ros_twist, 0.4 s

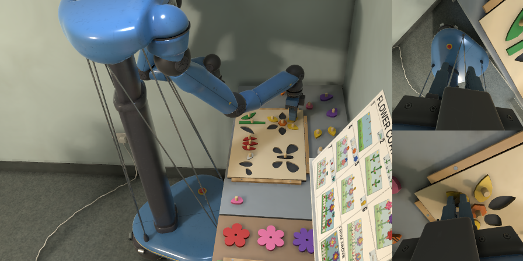R 539 45 31, 0 0 -100, -48 -88 0, 10. L 221 160 73, 1 0 -100, 46 -89 0, 35. Base. Camera 133 -1282 1185, -1 76 -65, 99 -9 -13

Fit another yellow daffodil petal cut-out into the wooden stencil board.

right_twist: {linear: {x: 0.000, y: 0.000, z: 0.000}, angular: {x: 0.00, y: 0.00, z: 0.00}}
right_gripper: {position: 0.025}
left_twist: {linear: {x: 0.000, y: 0.000, z: 0.000}, angular: {x: 0.00, y: 0.00, z: 0.00}}
left_gripper: {position: 0.034}
cmd_vel: {linear: {x: 0.000, y: 0.000}, angular: {z: 0.000}}
